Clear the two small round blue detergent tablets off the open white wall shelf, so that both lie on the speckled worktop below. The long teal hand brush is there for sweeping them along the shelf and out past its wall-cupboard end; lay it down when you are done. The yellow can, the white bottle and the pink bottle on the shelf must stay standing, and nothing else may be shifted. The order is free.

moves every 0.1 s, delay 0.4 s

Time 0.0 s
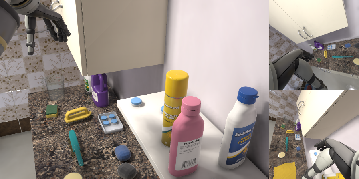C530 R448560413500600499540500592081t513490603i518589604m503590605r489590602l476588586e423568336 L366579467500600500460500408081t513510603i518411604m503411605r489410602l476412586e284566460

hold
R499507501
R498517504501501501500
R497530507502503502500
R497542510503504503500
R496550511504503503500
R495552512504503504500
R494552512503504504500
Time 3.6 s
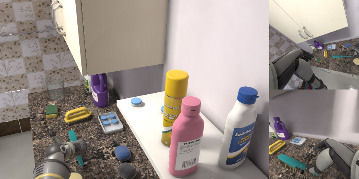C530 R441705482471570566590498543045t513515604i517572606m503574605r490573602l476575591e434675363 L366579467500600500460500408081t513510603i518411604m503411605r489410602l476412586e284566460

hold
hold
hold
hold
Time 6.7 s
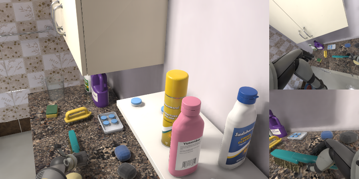C530 R438730495472564571593500537021t513519604i517551605m504553605r490552602l476554592e418690378 L366579467500600500460500408081t513510603i518411604m503411605r489410602l476412586e284566460

Rt504534483r501492497
Ri498476489r501494498
Rt503532486i498481492m500489496r500497499
R500499499t502526490i499484494m499492497
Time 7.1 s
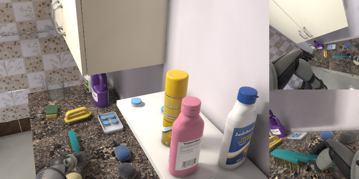C530 R438730495472564571593500537016t513524603i519552605m503552605r490550603l476550592e418690378 L366579467500600500460500408081t513510603i518411604m503411605r489410602l476412586e284566460

R501495496500501499500t502522492i498487495m499493497
R502490493t501518495i496489496m499494498r500499500
R503487491501501500500t501514496i498491496m500495498r501500500
R503486490501502500500t501512497i499492497
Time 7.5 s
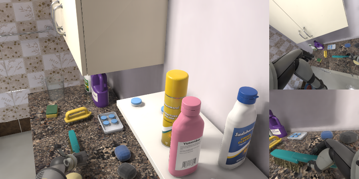C530 R438730495472564571593500537016t513522604i521550605m504552605r489548602l477548592e418690378 L366579467500600500460500408081t513510603i518411604m503411605r489410602l476412586e284566460

R503483488500502499500t501512497i499491497
R504477485500502499500t501516496i499489496e511494483
R506470478501503499500t502525491i499485494m500493497r500499500e514491476
R508462472501504499500t503528489i499483493m500492497e515488471
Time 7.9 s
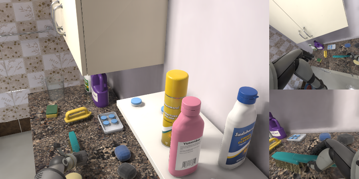C530 R439726492473564572594499535017t513521604i518551605m503552605r490548602l477548592e419689375 L366579467500600500460500408081t513510603i518411604m503411605r489410602l476412586e284566460

R509457468501504498500i499484493m501493497r500497499e516485469
R509456468501504498500t503529489i500482493m501491497r500497499l500498500e516482469
R509457468501505498500t503528490e516480470
R509457467501505498500t503526491i499483494m500492498e516477470
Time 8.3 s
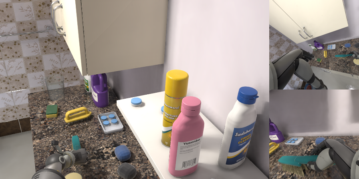C530 R442715484478564573595497531017t513521604i517550605m503551604r490548602l477548592e423687367 L366579467500600500460500408081t513510603i518411604m503411605r489410602l476412586e284566460

R510457466501504498500t502522493i497487495m500494498e516473470
R511457466501504499500t502517495i498490496m500496499e516469470
R510457467501505499500t502513497i501492497m501497499r500501501e515466471
R510457467501505498500t501510498i500493498e513463470
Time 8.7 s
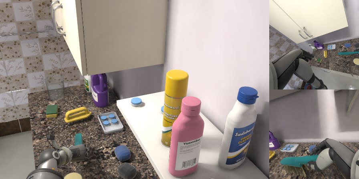C530 R446696470485565575597494524016t512521605i520549606m504550605r490545601l477546592e430680354 L366579467500600500460500408081t513510603i518411604m503411605r489410602l476412586e284566460

R510457467501504498500t501508498i500494498m500498499e510460470
R509457467501504498500t502507499i500495499m500499500
R509457467501505498500t502508499i500495498
R510457466501505498500t503513497i500493497m500497499
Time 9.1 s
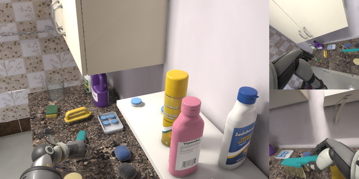C530 R450678456492565576598492518017t512520605i518550606m503550605r490545602l477546592e437667342 L366579467500600500460500408081t513510603i518411604m503411605r489410602l476412586e284566460

R511458465501505498500t503515496i499492497
R512458465500505498500
R511457466500505497500t504516496m500496499r500498499
R511458466500505497500t504519495i500490497m500496498
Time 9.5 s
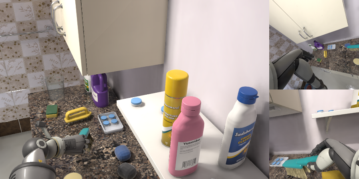C530 R454660442499565576599489511018t512519605i518550606m504551605r490545602l477546592e439653329 L366579467500600500460500408081t513510603i518411604m503411605r489410602l476412586e284566460

R510458466501505497500e496503495
R510457466502505497500t503518495r500499500e498500497
R508457467502505497500t503515496i499492497e501497500
R507456468502506496500t503513497i499494498m501497499e504495502
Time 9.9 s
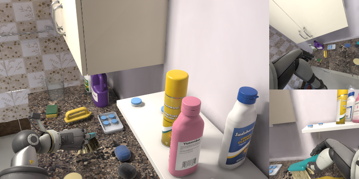C530 R459642427506565576599485505017t512520605i517549605m503550605r490545602l477546592e435656323 L366579467500600500460500408081t513510603i518411604m503411605r489410602l476412586e284566460

R507457471503506495500t503512497e506492504
R507459473503507495500t503511498i499495498e507489503
R507468479502506496500t503510498m500498499
R506478487501504497500i499496498
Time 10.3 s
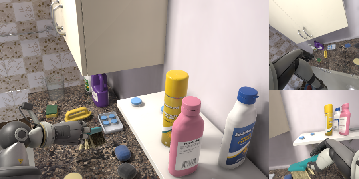C530 R463623413515563576598481497017t512520605i518549606m503550605r489545602l477546592e434656322 L366579467500600500460500408081t513510603i518411604m503411605r489410602l476412586e284566460

R504489494501503498500i500495498
Rt503514497i500493498m500497499
Rt503519495i500491497m500496499
Rt504520494i499490496m500495498
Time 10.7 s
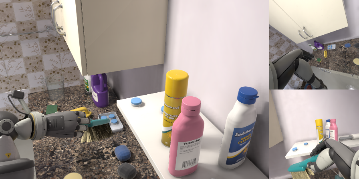C530 R467608402525560576596475488018t512519605i517549605m504550605r489545602l477546592e437652323 L366579467500600500460500408081t513510603i518411604m503411605r489410602l476412586e284566460

Rt503518495i499491497
Rt503516496i499492497m500496498
R499499500t503514496i499493497
Rt502512497i499494498m501497499
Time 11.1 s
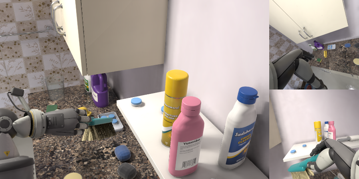C530 R467606401527560575595473486017t513520605i518549605m503550605r489545602l477546592e437651324 L366579467500600500460500408081t513510603i518411604m503411605r489410602l476412586e284566460

R499499500t502511498i500495498
R499500500i500494498
hold
hold
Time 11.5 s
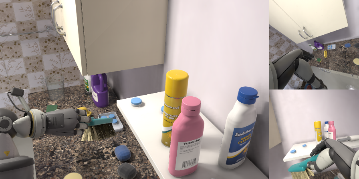C530 R467606402527560575595474486017t513520605i517549605m503550605r489545602l477546592e437651324 L366579467500600500460500408081t513510603i518411604m503411605r489410602l476412586e284566460

Rt503521494i499490497m500495498
Rt505533486i499483493m500491496r501497499
Rt506541478i499478489m500489494r501496498
Rt505538479i498484491m501487493r501495498
Rt503537480i498486493m501483492r501495498l500498500
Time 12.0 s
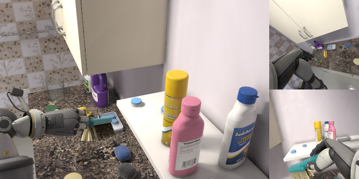C530 R467606402527560575595473486017t513520605i518549605m504550605r489545602l477546592e437651324 L366579467500600500460500408081t513510603i518411604m503411605r489410602l476412586e284566460

Rt503535482i499486493
Rt503532485i499488495m502483493r502496499
Rt501527489i500491496m504487495
Rt500521492i500494497m503488495r502497499
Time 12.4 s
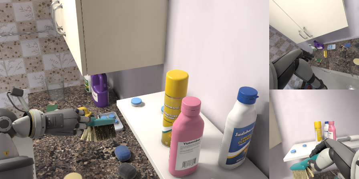C530 R467606402527560575595474486009t515525604i518543603m503552605r489544602l477546592e437651324 L366579467500600500460500408081t513510603i518411604m503411605r489410602l476412586e284566460

R500495499502500500500t499515495i500498499m501490496r502498499
R500488497t498512497i499500500m501491497r501499500
R501479494502501500500t498510497i499500500m500492497
R502469492503502500500t498513497i499499500m500490496
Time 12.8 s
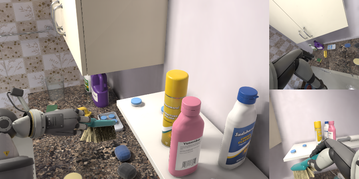C530 R467606402527560575595474486010t514525604i517543604m503552606r488544602l477544592e437651324 L366579467500600500460500408081t513510603i518411604m503411605r489410602l476412586e284566460

R505463492504502501500t498515495i499498499m501489495r501498499
R510461492505502501500t499520493i499495498m501488494r501497499
R516465495505502501500i499496498
R523473499504502500500t500524491i499494498m501487494r501496498
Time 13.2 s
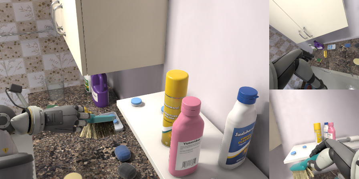C530 R467601400528559576595474485012t514523605i518544604m503551606r489544602l477544592e439648325 L366579467500600500460500408081t513510603i518411604m503411605r489410602l476412586e284566460

R529484504504502500500t500526490i499493497r502495498
R535494509505502500500t499525490
R538504513506502499500t499524491i499495498r501496499
R537512516507502498500t498522492m500489495
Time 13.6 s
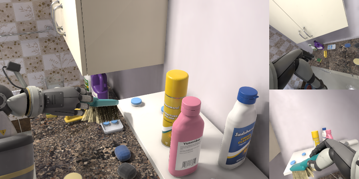C530 R472586397529555579595477481011t514523605i518543604m503551606r489543602l477544592e443637328 L366579467500600500460500408081t513510603i518411604m503411605r489410602l476412586e284566460

R531519516509502497500t498520493i499496499e496511495
R524524515510501496500t498519494i500498499
R516527512511500495500t498517494
R510529509512500494500t497515495i500499499m501490495
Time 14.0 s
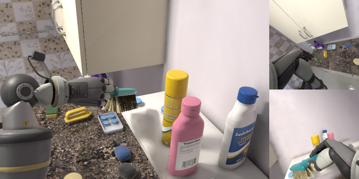C530 R486582401531550581595479477011t514524605i518543604m504551606r489543602l477544592e444634329 L366579467500600500460500408081t513510603i518411604m503411605r489410602l476412586e284566460

R506530506513501494500i499500500m501490496
R502528502513500494500t498519494i499498500m501488495r502496498
R499526498512500494500t498523492i499496499m500487494
R498526496512500494500r502495498e481535496
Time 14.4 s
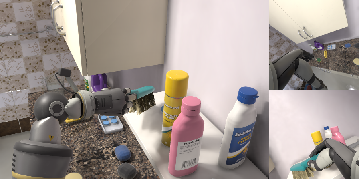C530 R497592408534537586594477473011t513523605i518543604m503551606r488543603l477544592e441641326 L366579467500600500460500408081t513510603i518411604m503411605r489410602l476412586e284566460

R497522496510500495500t498522492i500497498
R497516496508500497500t497520494i500498499m502489495r502495498
R498509497505500498500t497518494
R499504499i499499500m501488494
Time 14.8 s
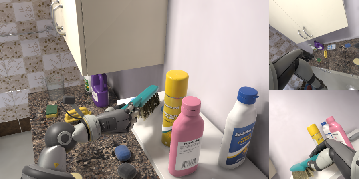C530 R499604409537519591591475468011t513523605i517543605m503551606r489543603l477544592e435656324 L366579467500600500460500408081t513510603i518411604m503411605r489410602l476412586e284566460

Rt497518494r501496498
Rt497517494
Rm501489495
Rt496516495
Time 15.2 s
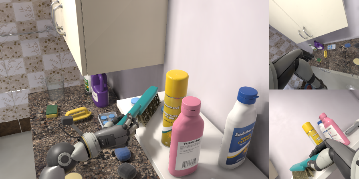C530 R498611408537507593590474466011t513523605i518543604m504551606r489543603l477544592e429666324 L366579467500600500460500408081t513510603i518411604m503411605r489410602l476412586e284566460

R500499500501500500500t497518494m501488494r502495498
R501500499502500502500t497519494i500498499
R503501499503500504500
R503501498503500505500
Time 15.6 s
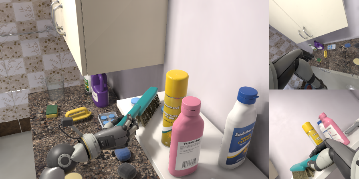C530 R498611408537506593590474466012t513523604i517543605m503551606r489543603l477544592e429666324 L366579467500600500460500408081t513510603i518411604m503411605r489410602l476412586e284566460

R503500499503500505500
R502500499t496520493m502487494
R501501499501500501500t497515495m501490495r501496498
Rt499505499i500499500m500497499r500499499
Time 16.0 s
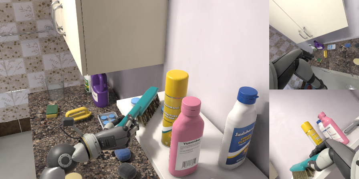C530 R499611408537506593591477465011t513523605i518543604m502551606r489543603l477544592e429666324 L366579467500600500460500408081t513510603i518411604m503411605r489410602l476412586e284566460

Rt500499500i500501500m499500500r500501500
R500500500500500500500m500501500l500501500
Ri500502500r500501500l500502500
Rt500499500m500501500r500502500l500502500
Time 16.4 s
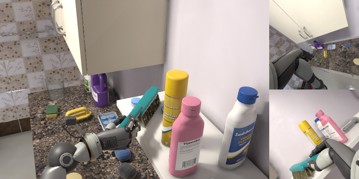C530 R499611407537506593592482465012t513523605i518543604m503551606r489543603l477544592e430666325 L366579467500600500460500408081t513510603i518411604m503411605r489410602l476412586e284566460

Rt500497499i500504500m500502499r500504500l500504500
Rt499494499i500511500m500506499r501509500l500506500
Rt499492500i500519500m501510499r502513500l500510500
Rt499493500i500519500m501509499r502516499l499513500
